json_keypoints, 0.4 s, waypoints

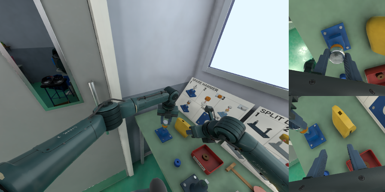R 450 -204 167, 54 11 -83, 22 -98 1, 46. L 534 -74 127, 0 0 -100, -3 -100 0, 32. Base. Camera 117 10 589, 83 9 -55, 11 -99 0
{"right": {"points": [384.6, -217.4, 267.1, 442.8, -171.6, 167.1, 457.1, -235.8, 167.6]}, "left": {"points": [533.3, -73.5, 246.9, 533.0, -100.3, 127.0, 534.8, -47.8, 126.8]}, "base": [0.0, 0.0, 0.000]}

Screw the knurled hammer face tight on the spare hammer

{"right": {"points": [384.9, -217.8, 267.1, 443.1, -171.9, 167.1, 457.4, -236.1, 167.6]}, "left": {"points": [533.6, -75.7, 246.9, 530.7, -96.2, 126.8, 537.4, -54.3, 127.0]}, "base": [0.1, 0.0, 0.000]}
